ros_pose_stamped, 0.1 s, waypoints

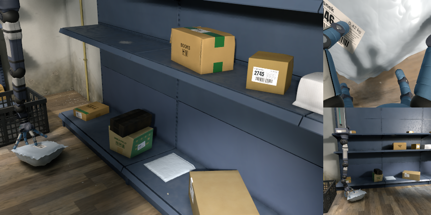R 6 -30 100, 7 -33 -94, -20 92 -34, 124, tips 0 -70 147, 113 0 131, 0 70 147, -113 0 131. Base. Camera -460 -2230 1217, 53 76 -38, 82 -57 1
pose: {position: {x: 0.0062, y: -0.0304, z: 0.1002}, orientation: {x: -0.104, y: 0.979, z: -0.172, w: 0.020}}
gripper: {position: 0.1241}
thumb: {thumb_x: 0.0000, thumb_y: -0.0699, thumb_z: 0.1468}
index: {index_x: 0.1128, index_y: 0.0000, index_z: 0.1308}
middle: {middle_x: 0.0000, middle_y: 0.0702, middle_z: 0.1467}
ring: {ring_x: -0.1129, ring_y: 0.0001, ring_z: 0.1308}
base: {forward: 0.0000, left: 0.0000, turn_left: 0.000}

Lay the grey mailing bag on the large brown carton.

pose: {position: {x: 0.0108, y: -0.0487, z: 0.0971}, orientation: {x: -0.104, y: 0.979, z: -0.174, w: 0.016}}
thumb: {thumb_x: 0.0000, thumb_y: -0.0701, thumb_z: 0.1468}
index: {index_x: 0.1151, index_y: 0.0000, index_z: 0.1286}
middle: {middle_x: 0.0000, middle_y: 0.0702, middle_z: 0.1471}
ring: {ring_x: -0.1148, ring_y: 0.0001, ring_z: 0.1290}
